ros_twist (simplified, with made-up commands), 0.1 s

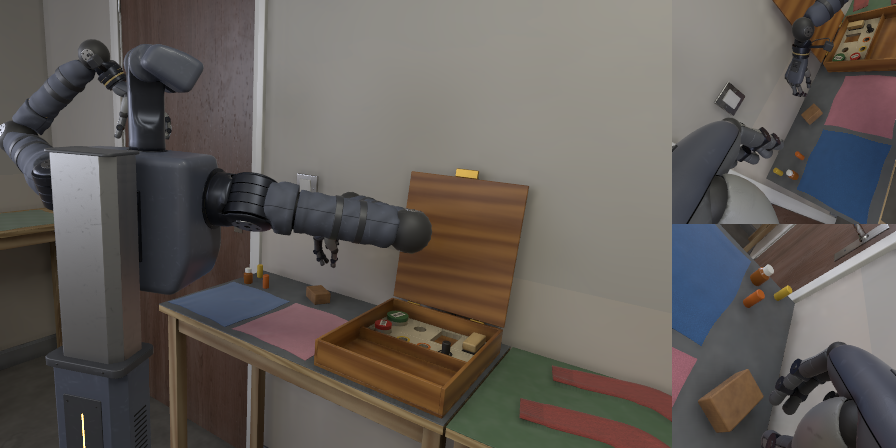R 502 -290 136, 22 -13 -97, 53 85 1, 21, tips 15 29 124, 24 65 126, 6 65 125, -10 40 66, -21 39 59. L 300 181 483, -1 -4 -100, -47 88 -3, 96, tips 15 12 123, 21 -106 124, 4 -106 125, -13 -107 122, -28 -104 102. Base. Camera -856 -607 564, 95 21 -22, 23 -97 6

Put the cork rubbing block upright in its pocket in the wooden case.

right_twist: {linear: {x: 0.009, y: 0.016, z: -0.022}, angular: {x: 0.08, y: 0.04, z: -0.70}}
right_gripper: {position: 0.028}
right_thumb: {thumb_x: 0.000, thumb_y: -0.014, thumb_z: 0.000}
right_index: {index_x: 0.000, index_y: 0.012, index_z: 0.000}
right_middle: {middle_x: 0.000, middle_y: 0.000, middle_z: 0.000}
right_ring: {ring_x: 0.000, ring_y: 0.000, ring_z: 0.000}
right_little: {little_x: 0.000, little_y: 0.000, little_z: 0.000}
left_twist: {linear: {x: 0.000, y: 0.000, z: 0.000}, angular: {x: 0.00, y: 0.00, z: 0.00}}
left_gripper: {position: 0.096}
left_thumb: {thumb_x: 0.000, thumb_y: 0.000, thumb_z: 0.000}
left_index: {index_x: 0.000, index_y: 0.000, index_z: 0.000}
left_middle: {middle_x: 0.000, middle_y: 0.000, middle_z: 0.000}
left_ring: {ring_x: 0.000, ring_y: 0.000, ring_z: 0.000}
left_little: {little_x: 0.000, little_y: 0.000, little_z: 0.000}
cmd_vel: {linear: {x: 0.000, y: 0.000}, angular: {z: 0.00}}
